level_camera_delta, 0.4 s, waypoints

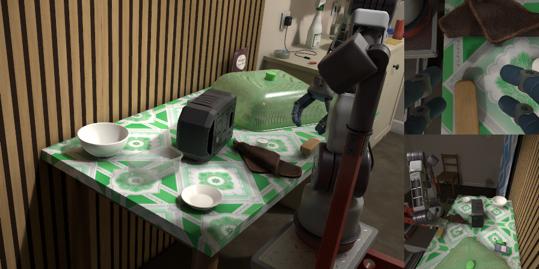R 378 559 1288, -35 82 -44, -79 0 62, 58, tips 18 -37 147, 18 37 146, -18 37 146, -18 -37 147. Base. Camera 1413, 3 43 90, 100 -8 0

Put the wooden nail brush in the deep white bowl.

R516512510494494504499t500499500i500500501m500500501r500500500 B500500500
